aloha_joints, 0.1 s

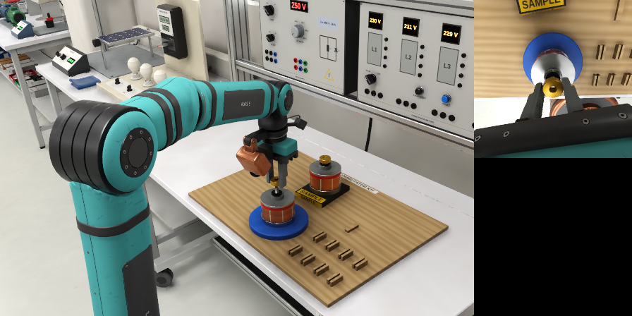R joints -35 1 108 0 71 -165, 542 342 143, 0 0 -100, 35 -94 0, 31. Camera 30 -612 796, 35 81 -47, 90 -44 -9
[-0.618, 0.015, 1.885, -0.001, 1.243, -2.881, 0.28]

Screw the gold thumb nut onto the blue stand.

[-0.617, 0.018, 1.895, 0.004, 1.230, -2.883, 0.00]
